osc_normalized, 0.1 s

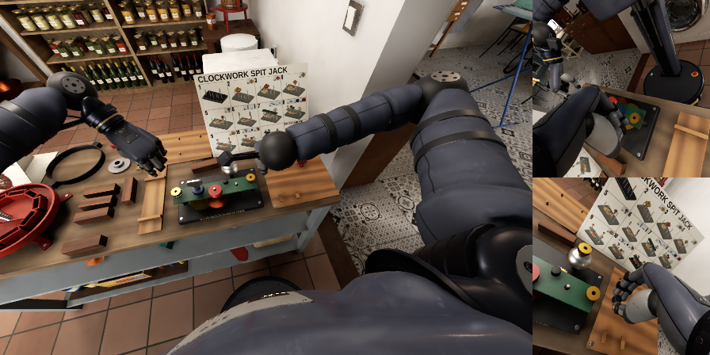R 452 -108 960, 4 -1 -100, 99 -13 4, 8, tips 14 36 124, 24 60 125, 6 58 125, -10 42 56, -22 42 51. L 492 188 1000, 0 -1 -100, 69 72 -1, 0, tips 22 -44 81, 17 -48 125, 6 -44 74, -10 -40 67, -22 -39 60. Base. Camera 119 -19 1402, 55 -16 -82, -28 -96 0

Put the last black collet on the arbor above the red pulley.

[-0.006, 0.139, 0.009, 0.000, -0.001, -0.028, 1.00, 0.000, 0.000, 0.000, 0.000, 0.000, 0.000, 0.000, 0.000, 0.000, 0.000, 0.000, 0.000, 0.000, 0.000, 0.000, 0.001, 0.004, -0.006, 0.000, 0.000, 0.000, 1.00, 0.000, 0.000, 0.000, 0.000, 0.000, 0.000, 0.000, 0.000, 0.000, 0.000, 0.000, 0.000, 0.000, 0.000, 0.000, 0.000, 0.000, 0.000]
